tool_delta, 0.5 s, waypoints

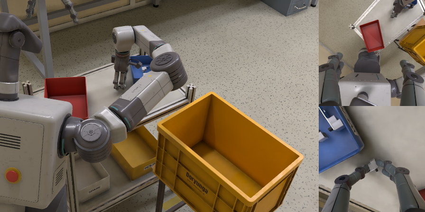R -71 1193 1419, 0 100 -2, -25 -2 -97, 21, tips 0 -14 147, 12 17 149, -12 31 146. L -285 747 1201, 0 100 0, 99 0 -16, 126, tips 0 75 145, 12 -74 147, -12 -74 147. Camera 1879, 5 68 73, 100 -7 0

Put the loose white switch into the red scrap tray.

R501503489501498503485t500506498i500493498m500500500 L500500500
